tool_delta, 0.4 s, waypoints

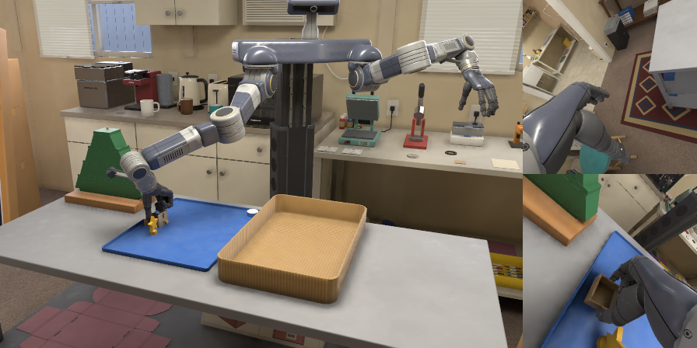R -337 600 1362, 0 100 0, 31 -1 95, 32, tips 15 14 125, 14 79 126, 6 43 74, -10 40 66, -22 39 59. L 735 293 1588, 0 100 0, -32 0 95, 96, tips 15 12 123, 21 -106 124, 4 -106 125, -13 -107 122, -28 -104 102. Base. Camera 629, 0 32 95, 100 0 0

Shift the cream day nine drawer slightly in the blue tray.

R500500500501500500485t502522496i503478496m500500495r500500495l501501497 L500500500500500500500 B500500500
